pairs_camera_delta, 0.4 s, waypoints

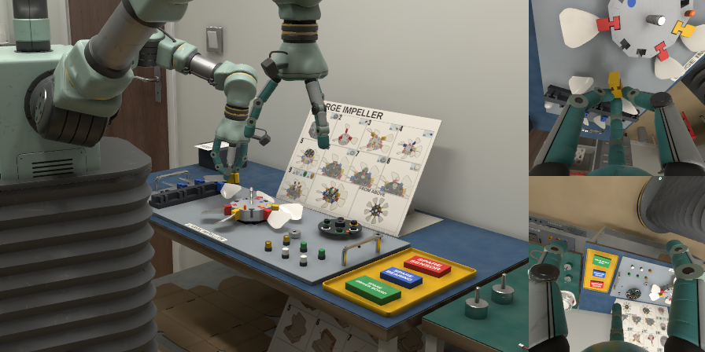R 57 -76 1166, 0 96 27, -45 -24 86, 142, tips 0 -82 147, 71 41 147, -71 41 147. L -96 -9 1777, -17 93 34, 8 36 -93, 6, tips 0 16 146, 9 -7 145, -5 -4 144. Base. Camera 584, 0 -96 -27

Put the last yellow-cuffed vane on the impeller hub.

R: position x=+0 y=+0 z=+0 rotation rx=+0.1 ry=+0.0 rz=+0.0 | L: position x=+37 y=+11 z=-9 rotation rx=+2.2 ry=+47.3 rz=+15.6 grip=-6 thumb thumb_x=+1 thumb_y=-18 thumb_z=-10 index index_x=-12 index_y=+18 index_z=-12 middle middle_x=+0 middle_y=+5 middle_z=-1 | base forward=+0 left=+0 turn_left=+0.0
